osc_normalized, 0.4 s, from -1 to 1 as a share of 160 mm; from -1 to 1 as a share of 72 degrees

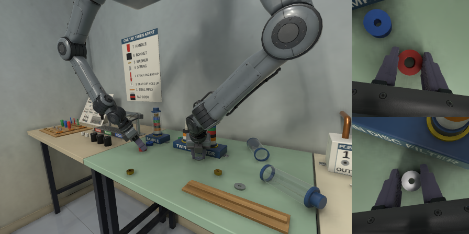R 248 -25 818, 46 27 -85, 50 -87 0, 33. L 185 267 819, 46 -27 -85, -50 -86 0, 38. Base. Camera -367 -381 1130, 78 60 -19, 60 -80 -4

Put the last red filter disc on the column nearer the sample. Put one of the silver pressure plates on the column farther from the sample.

[-0.001, 0.001, 0.097, 0.000, 0.000, 0.000, 1.00, 0.000, 0.001, 0.094, 0.000, 0.000, 0.000, 0.40, 0.000, 0.000, 0.000]
